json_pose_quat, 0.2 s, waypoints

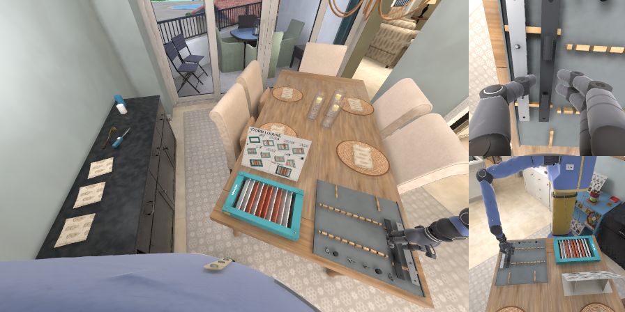R 598 -697 59, 0 -1 -100, 2 100 -1, 37, tips 0 -31 177, 15 29 178, -15 29 178. Base. Camera 129 16 974, 61 24 -76, 35 -94 -1
{"arm": {"position": [0.598, -0.697, 0.059], "rotation": [0.001, 0.008, 1.000, -0.003], "gripper": 0.037, "thumb": [0.000, -0.031, 0.177], "index": [0.015, 0.029, 0.178], "middle": [-0.015, 0.029, 0.178]}, "base": [0.000, 0.000, 0.000]}

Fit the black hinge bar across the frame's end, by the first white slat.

{"arm": {"thumb": [0.000, -0.030, 0.177], "index": [0.015, 0.029, 0.179]}}
